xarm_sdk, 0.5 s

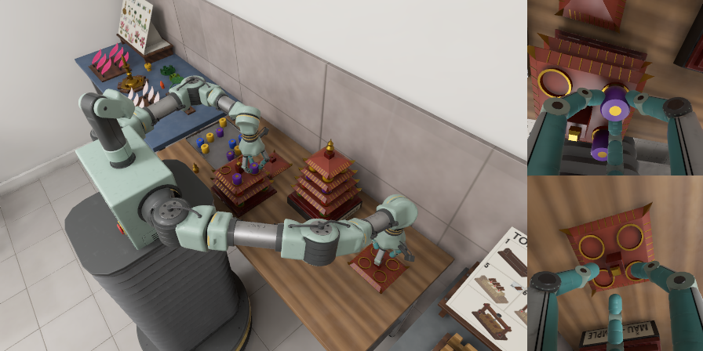R 558 -543 87, 0 0 -100, -70 71 0, 45, tips 0 -31 146, 27 15 146, -26 15 146. L 454 7 153, 1 0 -100, 69 -72 1, 30, tips 0 23 146, 20 -11 146, -20 -11 146. Base. Camera -65 -787 1118, 39 56 -73, 78 -63 -6
right.set_servo_cartesian([557.6, -542.9, 86.9, 179.9, 0.2, -135.2])
right.set_gripper_position(269)
right.move_thumb(0.0, -30.6, 146.4)
right.move_index(26.5, 15.0, 146.5)
right.move_middle(-26.3, 15.3, 146.3)
left.set_servo_cartesian([454.1, 7.3, 153.5, 179.7, -0.2, 43.9])
left.set_gripper_position(180)
left.move_thumb(0.0, 22.9, 145.8)
left.move_index(20.3, -11.0, 145.8)
left.move_middle(-20.3, -11.5, 145.9)
base.move(0.0, 0.0, 0.0)

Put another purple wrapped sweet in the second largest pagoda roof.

right.set_servo_cartesian([557.5, -543.0, 86.9, 179.9, 0.2, -135.2])
right.set_gripper_position(271)
right.move_thumb(0.0, -30.7, 146.4)
right.move_index(27.2, 14.6, 146.5)
right.move_middle(-26.6, 15.5, 146.4)
left.set_servo_cartesian([453.5, 7.2, 152.7, 179.7, -0.2, 43.9])
left.set_gripper_position(208)
left.move_thumb(0.0, 26.1, 145.9)
left.move_index(23.1, -12.4, 145.9)
left.move_middle(-23.2, -12.9, 146.0)
base.move(0.0, 0.1, 0.0)
